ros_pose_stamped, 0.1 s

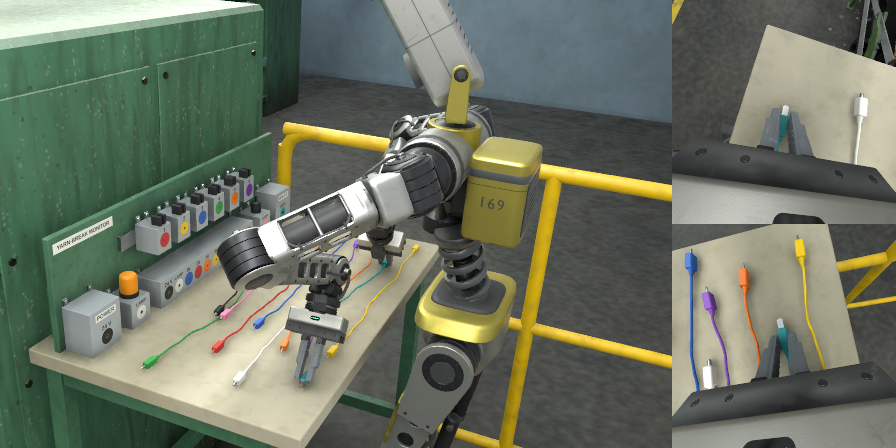R 246 -289 21, 4 -59 -81, -100 -7 0, 13. L 208 273 22, -4 58 -81, 100 7 0, 13. Base. Camera -263 1305 809, 35 -85 -38, -91 -40 6
right_pose: {position: {x: 0.2463, y: -0.2889, z: 0.0212}, orientation: {x: 0.696, y: -0.648, z: 0.225, w: 0.211}}
right_gripper: {position: 0.0128}
left_pose: {position: {x: 0.2080, y: 0.2731, z: 0.0219}, orientation: {x: -0.649, y: -0.695, z: -0.209, w: 0.226}}
left_gripper: {position: 0.0128}
base: {forward: 0.0000, left: 0.0000, turn_left: 0.000}

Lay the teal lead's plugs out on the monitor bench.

right_gripper: {position: 0.0258}
left_pose: {position: {x: 0.2080, y: 0.2732, z: 0.0218}, orientation: {x: -0.650, y: -0.695, z: -0.209, w: 0.226}}
left_gripper: {position: 0.0258}
